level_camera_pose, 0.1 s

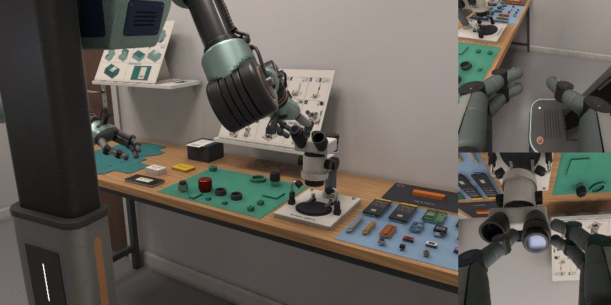R 177 273 1162, 41 70 58, -81 -1 58, 40, tips 0 -29 146, 12 28 146, -12 28 147. L -295 326 1187, 77 47 -43, -49 0 -87, 30, tips 0 24 145, 12 -23 146, -12 -23 146. Base. Camera 532, -1 27 96, 100 3 0
R544568541541570558419499558040t500500500i500500500m500500500 L426582547577547457451500413030t500500500i500500500m500500500 B500500500

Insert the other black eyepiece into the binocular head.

R542565538541570558419499558046t500497500i500503500m500503500 Lm500499501
